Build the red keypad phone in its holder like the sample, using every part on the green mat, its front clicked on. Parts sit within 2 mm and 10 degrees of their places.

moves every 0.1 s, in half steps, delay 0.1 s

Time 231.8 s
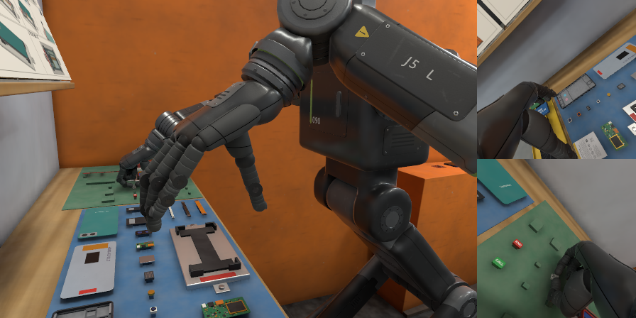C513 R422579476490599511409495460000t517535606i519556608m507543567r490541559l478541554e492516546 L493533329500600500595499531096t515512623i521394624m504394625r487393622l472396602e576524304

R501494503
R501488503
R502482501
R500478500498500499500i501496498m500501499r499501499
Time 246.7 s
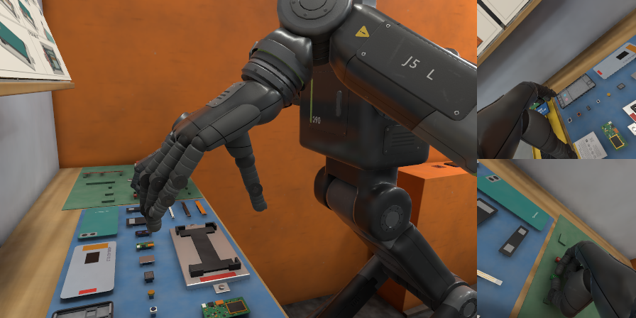C513 R438578459495600498404495472000t517536606i519556607m507544571r490540562l479540556e489520542 L493533329500600500595499531096t515512623i521394624m504394625r487393622l472396602e577524305

Ri501496498m500500497r500500497l500500498
Rm500500497l500500498
Rm500500497r500501497l500501498
R500496500
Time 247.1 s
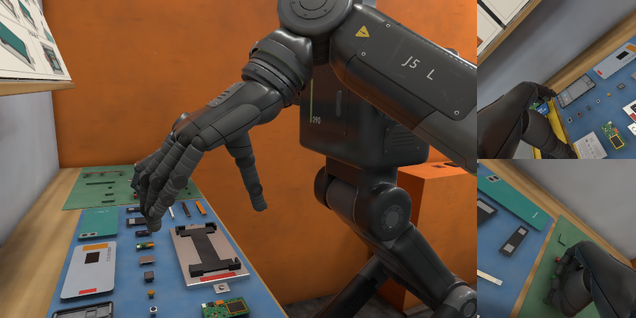C513 R438578459495600498404495472000t518536606i519556608m507544567r490540559l479540553e489520542 L493533329500600500595500531096t515512623i521394624m504394625r487393622l472396602e577524305

R500488500m500500497l500501498
R500476504r500501499
R499464513497500497500
R497458533494500493500m500501499r499501499l500501499
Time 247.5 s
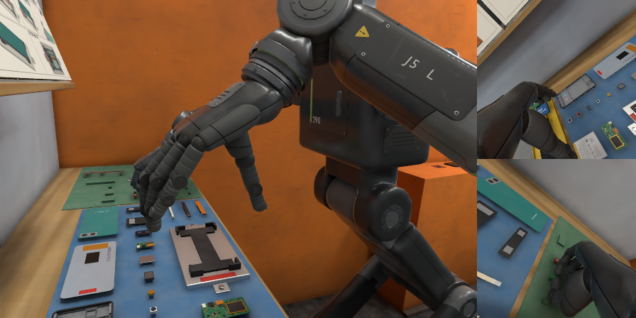C513 R438575459495600498404495472000t518536606i519556608m507544564r490541557l478541551e490518543 L493533329500600500595499531096t515512623i521394624m504394625r487393622l472396602e577524305

R496456559492500492500
R494460585491502490500
R491470601490500487500r500501499
R490484609488500486500
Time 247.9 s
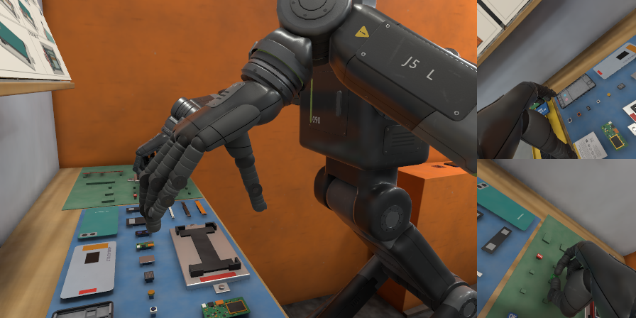C513 R437567472502600493404500473000t518536606i519556608m507545563r490542556l478542551e499510554 L493533329500600500595500531096t515512623i521394624m504394625r487393622l472396602e577524305

R490496613488500488500
R492506605490502489500
R492514595491502490500
R494522569493500491500
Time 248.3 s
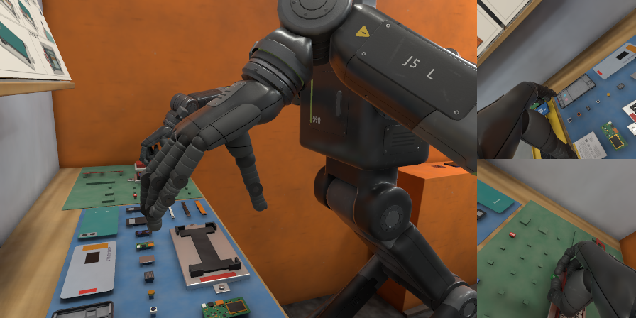C513 R436566492509599486404505473000t518536606i519556608m507545563r490543556l478542550e510505561 L493533329500600500595500531096t515512623i521394624m504394625r487393622l472396602e577524305

R497526542494500493500
R498522519
R499512508499500497500
R499502502
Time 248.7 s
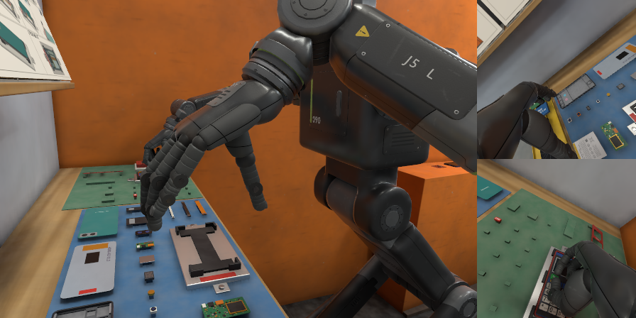C513 R435572502514597482404509472000t518536606i519556608m507545563r490543556l478542550e513504563 L493533329500600500595500531096t515512623i521394624m504394625r487393622l472396602e577524305

hold
hold
hold
R501498498
R502498496
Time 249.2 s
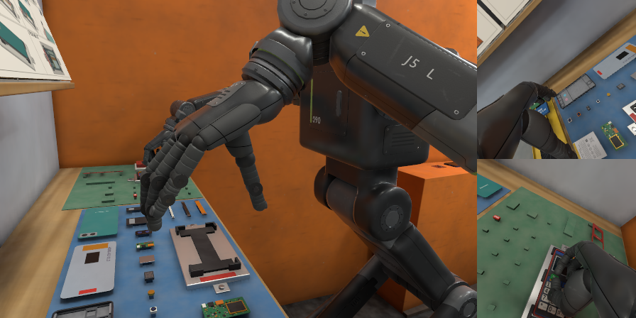C513 R435572503515597482404509472000t518536606i519556608m507545563r490543556l478542550e513504563 L493533329500600500595500531096t515512623i521394624m504394625r487393622l472396602e577524305

hold
hold
hold
R501508498500492504500
R503516499501486509500
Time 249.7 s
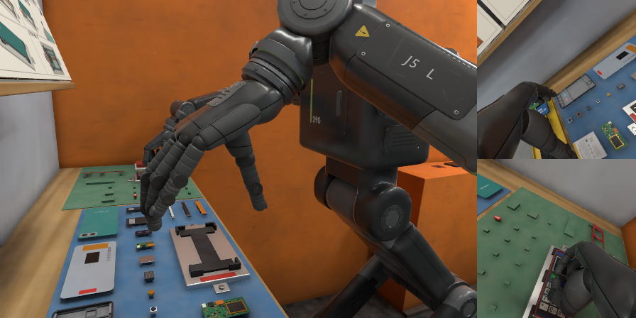C513 R435572502514597482404509472000t518536606i519556608m507545563r490543556l478542550e513504563 L493533329500600500595500531096t515512623i521394624m504394625r487393622l472396602e577524305

R503516499501490507500
R502510501
hold
hold
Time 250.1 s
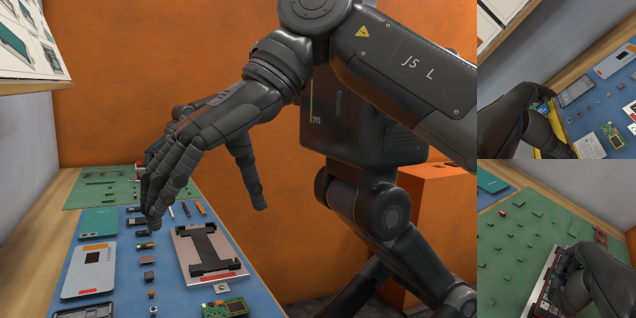C513 R435575502512598483406505466000t518536606i519556608m507545563r490543556l478542550e513504563 L493533329500600500595500531096t515512623i521394624m504394625r487393622l472396602e577524305

R497498501
R496498500t500503499
Rt500501500i500499500
Rt500499500i500501500
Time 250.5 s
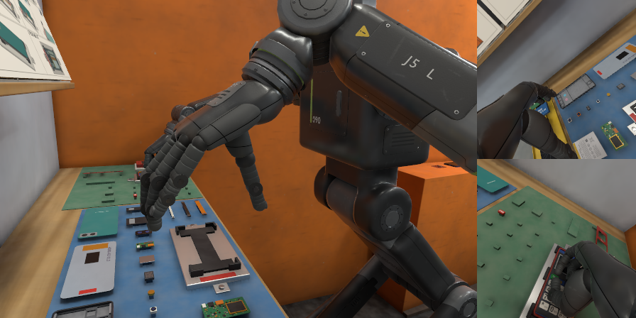C513 R435575502512598483406505466000t518535606i519555608m507545563r490543556l478542550e513504563 L493533329500600500595500531096t515512623i521394624m504394625r487393622l472396602e577524305

hold
hold
R500498500t500501500i500502500m500499505r500499502l500499501
Ri499502500m500499506r500498506l501498505
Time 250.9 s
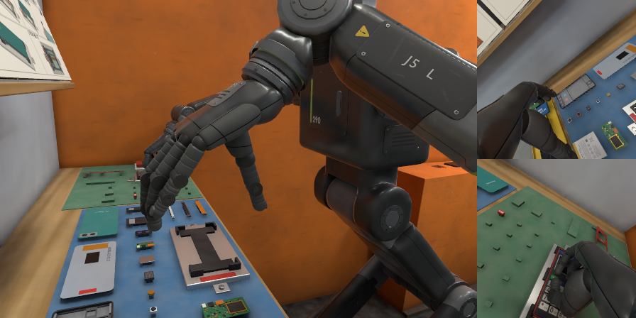C513 R435575502512598483406505466001t518535606i519556608m507545563r490543556l478542551e513504563 L493533329500600500595500531096t515512623i521394624m504394625r487393622l472396602e577524305

Rm500500506r500499505l500498504
Rm499500504
Rr500500502l500500502
Rm500500502r500500502
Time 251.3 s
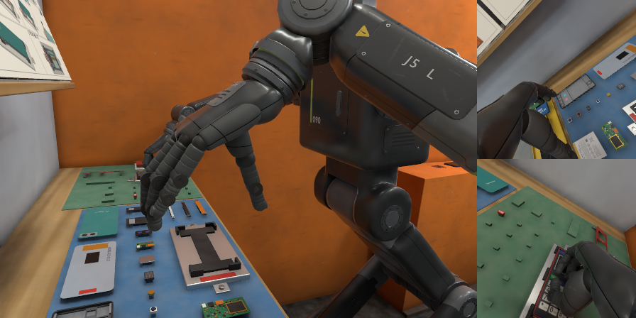C513 R435575502512598483406505466001t518535606i518558608m507544570r490541561l478540555e513504563 L493533329500600500595500531096t515512623i521394624m504394625r487393622l472396602e577524305

hold
Rl501500501
Rr500499501
hold
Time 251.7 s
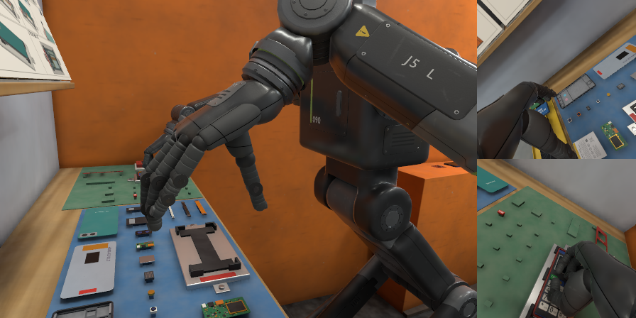C513 R435575502512598483406505466001t518535606i518559608m507544572r490541563l478540557e513504563 L493533329500600500595500531096t515512623i521394624m504394625r487393622l472396602e577524305

hold
R500494500
R500486500t499499500i500501500
R503476493501500503500t500498500i500502500l500499501
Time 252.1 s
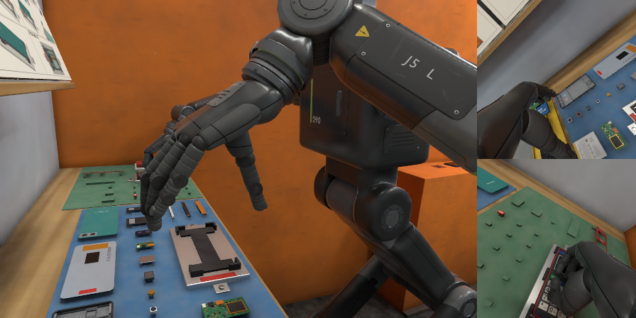C513 R435574502512598483406505466001t518536606i518559608m507544572r490540564l479540557e513504563 L493533329500600500595500531096t515512623i521394624m504394625r487393622l472396602e577524305

R510468482503500503500m500500502r500500501
R524468460507500505500t500498500r500500502l500500502
R537472440508502508500t500499500
R547480420509502510500
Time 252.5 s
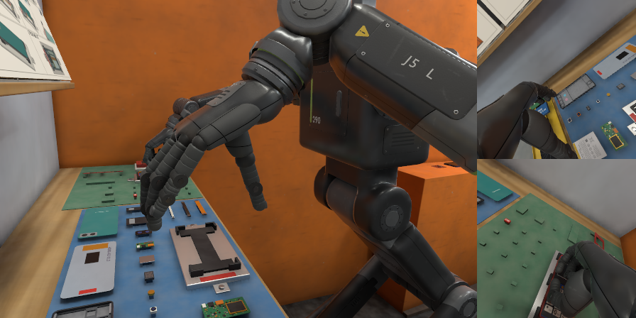C513 R439568495508599487406503467004t518533606i518561608m507544573r490540565l478539559e514503563 L493533329500600500595500531096t515512623i521394624m504394625r487393622l472396602e577524305

R551488413509504510500
R553498407509504508500m500500501e458518477
R553504407509504508500e446528468
R550510415509502510500
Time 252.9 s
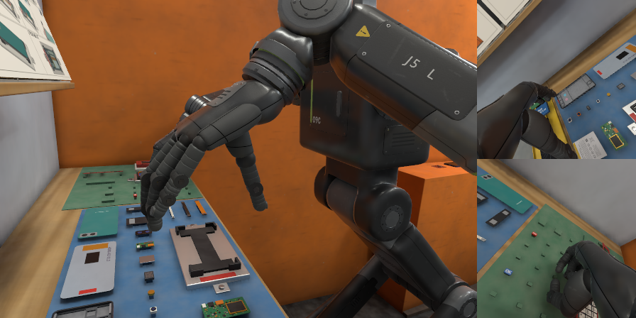C513 R449567477500600493405498469004t518533606i518561608m507543574r490540566l478540559e506507559 L493533329500600500595500531096t515512623i521394624m504394625r487393622l472396602e576524304

R545522426508502508500
R531526448507502505500
R518526469505502504500
R510518487
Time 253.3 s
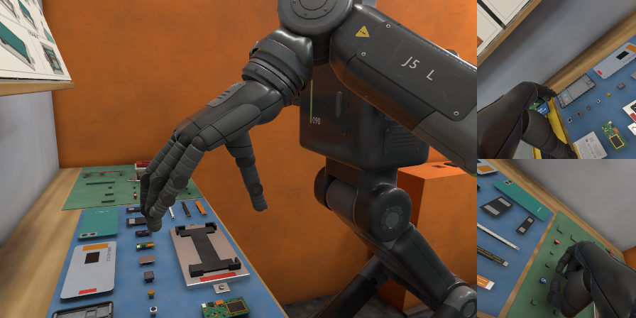C513 R456572466495600498404495471004t518533606i518561608m507543574r490540566l478540559e497515552 L493533329500600500595500531096t515512623i521394624m504394625r487393622l472396602e576524304

R504508495502500501500
hold
R499500502
hold
R499502502
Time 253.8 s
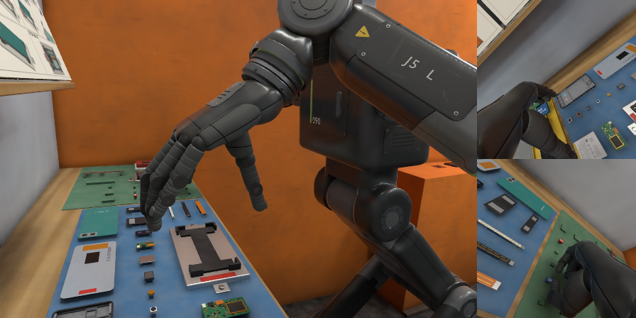C513 R456573465495600499404495471004t518533606i518561608m507543574r490540566l478540559e497516551 L493533329500600500595500531096t515512623i521394624m504394625r487393622l472396602e576524304

R499512502
R500522500500502500500
R500522500
R500516500
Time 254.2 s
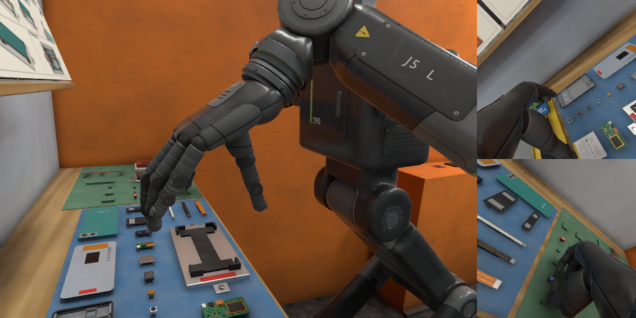C513 R456577465495600499404495472004t518533606i518561608m507543574r490540566l478540559e497518550 L493533329500600500595500531096t515512623i521394624m504394625r487393622l472396602e576524304

R500508500
hold
hold
Rt500504500i500496500
Rt500505500i500495500
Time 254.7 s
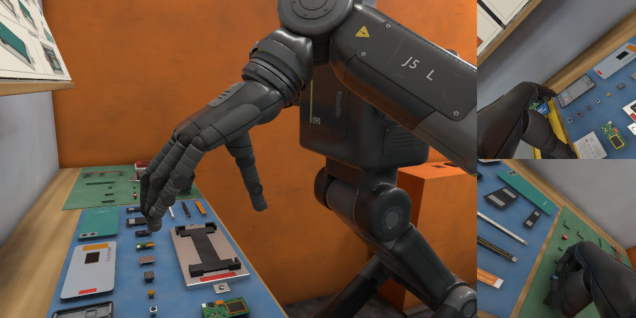C513 R456578465495600499404495472002t518534606i518560608m507543574r490540566l478540559e497518550 L493533329500600500595500531096t515512623i521394624m504394625r487393622l472396602e576524304

Ri501495500
Ri501495500
Rt500498499i500498499
Rt500501498i500497497m500500498r500500499l501500499
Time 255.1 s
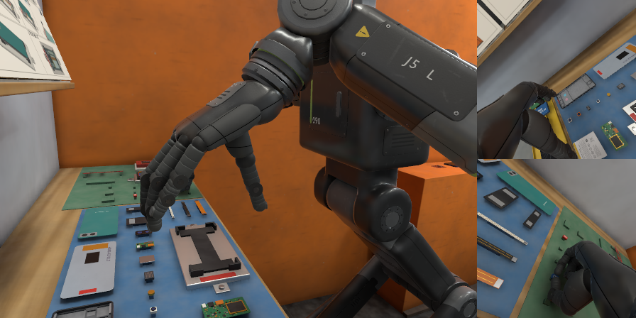C513 R456578465495600499404495472000t517536607i519556609m507544574r490540566l478540559e497518550 L493533329500600500595500531096t515512623i521394624m504394625r487393622l472396602e576524304

Rt501503497i501497497m500500497r500500497l501500497
Rm500500497
Rt501505498i501496499m500500497r500500497l500500497
R500500500m500500497r500500497
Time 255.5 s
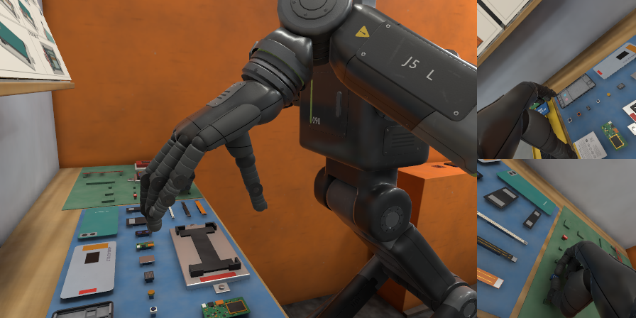C513 R456578465495600499404495472000t518536606i519555608m507544571r490540562l479540556e497518550 L493533329500600500595500531096t515512623i521394624m504394625r487393622l472396602e576524304

Rm500500497l500500498
Ri500495497m500500497r500500497l501501498
hold
R501500503m500500497r500501497l500501498
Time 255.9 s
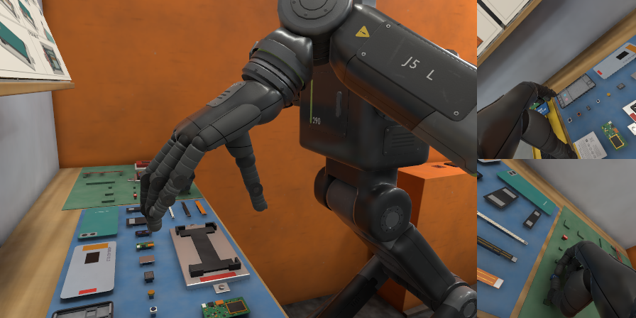C513 R456578465495600499404495472000t518536606i519555608m507544567r490540559l479540553e497518550 L493533329500600500595500531096t515512623i521394624m504394625r487393622l472396602e576524304

hold
Rm500500497l500501498
hold
Rm500501498r500501499l500501499
hold
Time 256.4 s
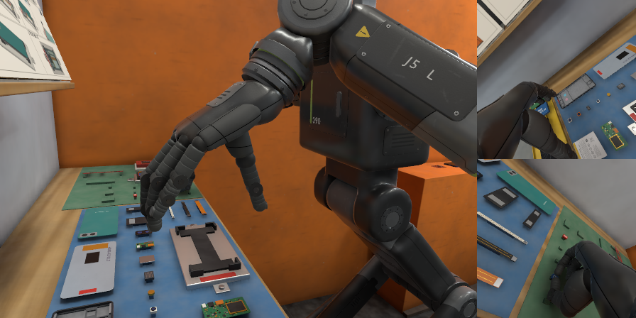C513 R456578465495600499404495472000t518536606i519555608m507545563r490541556l478542551e497518550 L493533329500600500595500531096t515512623i521394624m504394625r487393622l472396602e576524304

hold
R500494500t500505498r499502499
R499486502
R498476504
R496466509503500499500
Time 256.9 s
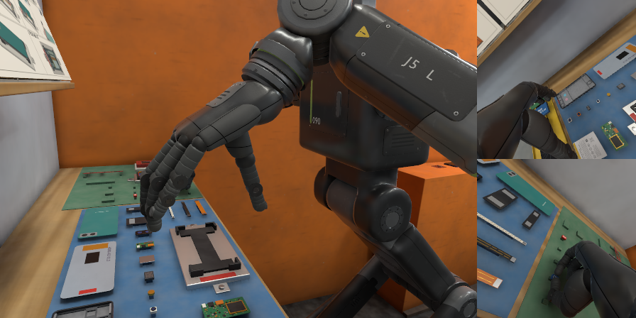C513 R456576466495600499404495472000t518535606i519555608m507545563r490543556l478542551e497517551 L493533329500600500595499531096t515512623i521394624m504394625r487393622l472396602e576524304

R485460524505500498500
R474458545505500498500
R463462565508502497500
R459470576508502497500
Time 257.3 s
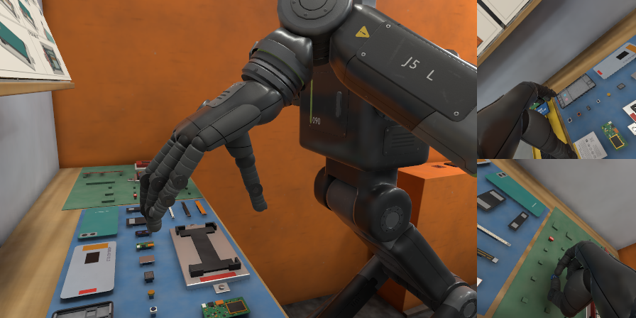C513 R451568474497600503404498472000t517535606i519555608m507545562r490543556l478542551e501511555 L493533329500600500595500531096t515512623i521394624m504394625r487393622l472396602e576524304

R454482581509500495500
R453488584509500495500
R454496582511500496500
R454504581510502498500
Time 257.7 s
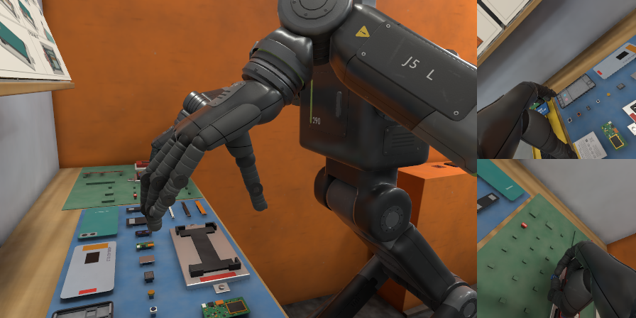C513 R443566489500600509404502472000t517535606i519555608m507545562r490543556l478542551e506507559 L493533329500600500595500531096t515512623i521394624m504394625r487393622l472396602e576524304

R457512575508502497500
R463518565507500499500
R476522546507500499500
R485524529
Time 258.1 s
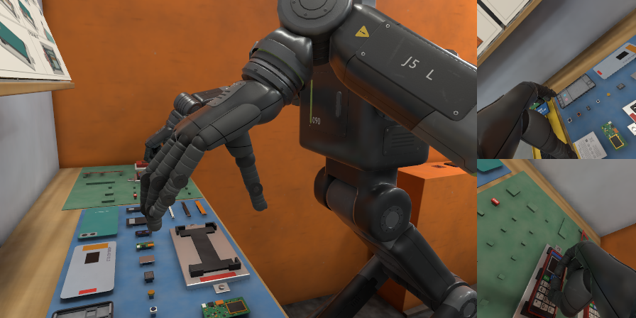C513 R434569505502599515404506473000t517535606i519555608m507545562r490543556l478542551e510505561 L493533329500600500595500531096t515512623i521394624m504394625r487393622l472396602e576524304

R493516512
hold
R501500498
hold
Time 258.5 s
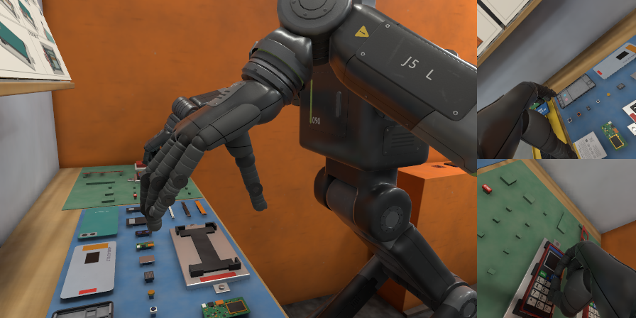C513 R433572507502599515404506473000t517535606i519555608m507545562r490543556l478542551e510505561 L493533329500600500595500531096t515512623i521394624m504394625r487393622l472396602e576524304

hold
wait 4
R501506498501502498500
R501514498503502499500
R502516501
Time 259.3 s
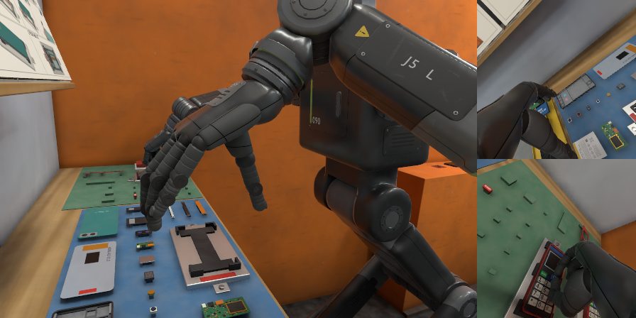C513 R434573506503599516404507474000t517535606i519555608m507545562r490543556l478542551e509506561 L493533329500600500595500531096t515512623i521394624m504394625r487393622l472396602e576524304

R502510501
R500504500
hold
R499500497
